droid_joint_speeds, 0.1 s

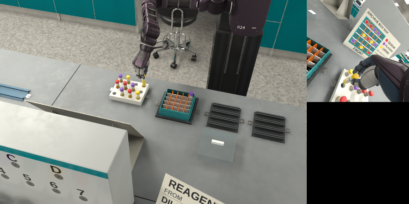R joints 69 95 -73 106 66 -56 43, 429 -481 136, 0 0 -100, 92 -40 0, 10, tips 13 27 105, 21 50 106, 5 50 106, -8 34 50, -18 33 45. Torso joints 667. Base. Camera 1581 -300 1158, -69 -8 -72, -11 99 -1

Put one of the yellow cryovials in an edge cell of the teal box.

[-0.04, -0.17, 0.09, 0.60, -0.28, -0.26, 0.46, 1.00, 0.000, 0.010, 0.000, 0.000, 0.000, 0.000, 0.000, 0.000, 0.000, 0.001, 0.009, -0.015, -0.003, 0.011, -0.015, 0.000, 0.000, 0.000, 0.00]
